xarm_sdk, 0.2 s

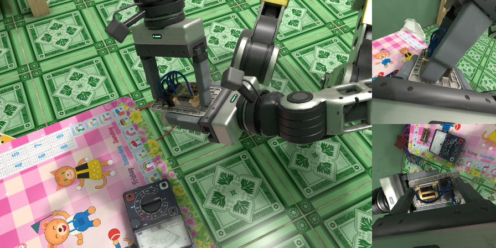R 446 -211 541, 39 33 -86, -16 -89 -42, 93. L 441 -204 514, -16 -89 -43, -98 18 -2, 70. Camera 802 -75 1022, -52 -18 -83, -34 94 0
right.set_servo_cartesian([446.1, -211.3, 541.4, -153.7, -17.2, -18.7])
right.set_gripper_position(721)
left.set_servo_cartesian([440.8, -203.7, 513.7, -178.0, -64.5, -102.3])
left.set_gripper_position(537)

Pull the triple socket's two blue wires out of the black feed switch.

right.set_servo_cartesian([439.0, -218.1, 557.4, -153.7, -17.1, -18.8])
left.set_servo_cartesian([440.9, -203.9, 514.5, -177.9, -64.6, -102.4])
left.set_gripper_position(458)
